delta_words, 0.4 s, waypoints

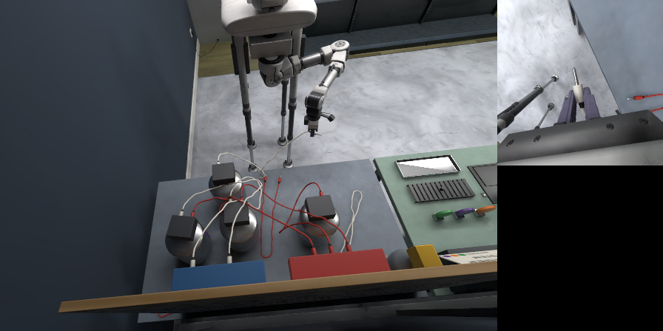R 253 979 810, 8 100 -2, -18 -1 -98, 15. Base. Camera 1910, -8 84 54, 100 9 0

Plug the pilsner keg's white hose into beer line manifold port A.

R left 65 up 123 near 69 tipnear 4 cw 27 tipright 8 close 14 B500500500
